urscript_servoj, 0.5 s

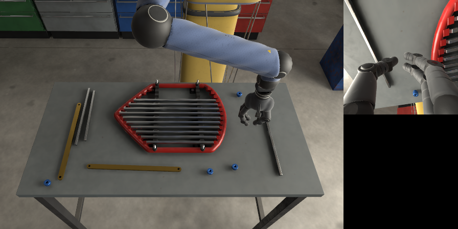R joints 80 9 -109 100 -69 -14 -70, 602 128 924, 0 3 -100, -33 -94 -3, 12, tips 0 -18 177, 15 16 178, -15 16 178. Torso joints 928. Base. Camera 1266 -232 1881, -59 1 -81, -1 100 1
servoj([1.3962, 0.1502, -1.9082, 1.7507, -1.2124, -0.2436, -1.2211])
rq_move(235)
set_thumb([0.000, -0.018, 0.177])
set_index([0.015, 0.016, 0.178])
set_middle([-0.015, 0.016, 0.178])
set_torso([0.928])
set_base([0.000, 0.000, 0.0000])

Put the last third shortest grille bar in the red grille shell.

servoj([1.4152, -0.0364, -1.9479, 1.5077, -1.1901, -0.1430, -1.5765])
set_thumb([0.000, -0.018, 0.176])
set_base([0.000, 0.000, 0.0002])
